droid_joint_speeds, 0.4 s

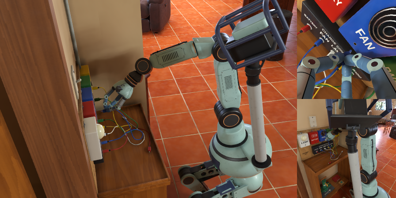R joints 9 -10 102 33 29 34, 580 -16 223, 75 13 -65, 34 -92 20, 4, tips 0 -13 146, 3 2 144, -11 7 146. Torso joints 19. Base. Camera 589 1074 966, -15 -82 -55, -98 21 -5

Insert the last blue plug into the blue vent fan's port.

[-0.01, 0.07, -0.07, -0.05, 0.00, 0.07, 1.00, 0.000, -0.012, 0.009, 0.008, 0.003, 0.005, -0.013, 0.012, 0.015, 0.000, 0.000, 0.000, 0.000]
